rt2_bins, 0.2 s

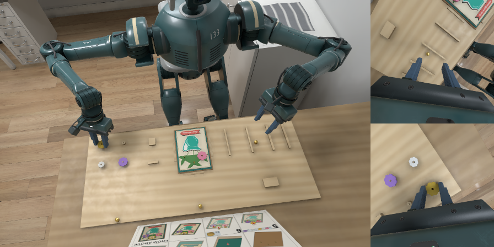R 364 -420 33, 29 -14 -95, -43 -90 0, 31. L 437 170 106, 11 -29 -95, -94 -34 0, 51. Base. Camera 821 -126 851, -51 3 -86, 16 99 -5

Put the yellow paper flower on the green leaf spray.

0 129 129 140 128 128 128 208 128 128 128 128 128 128 137 128 128 128
